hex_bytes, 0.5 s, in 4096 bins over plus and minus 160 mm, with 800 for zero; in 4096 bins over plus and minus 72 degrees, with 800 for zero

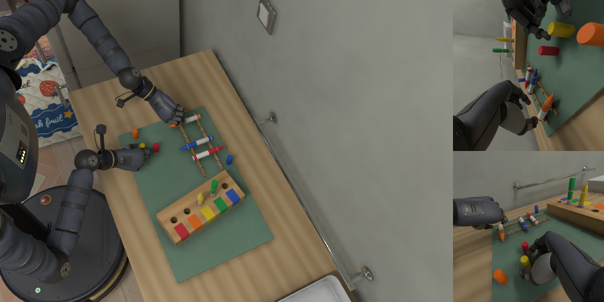R -182 1255 657, 17 70 69, 97 0 -23, 16, tips 15 25 125, 15 69 126, 7 44 74, -10 40 66, -21 40 59. L -57 1228 777, 63 71 31, -44 0 90, 17, tips 15 -25 124, 15 -69 126, 7 -43 74, -10 -40 66, -22 -39 59. Base. Camera 1302, 8 88 46, 100 -9 0

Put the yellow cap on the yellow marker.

7FB7F8841800800800D958018268008017DB80080080080080080080080080080081880083B800800800D3A800800800800800800800800800800800800800800800800800800
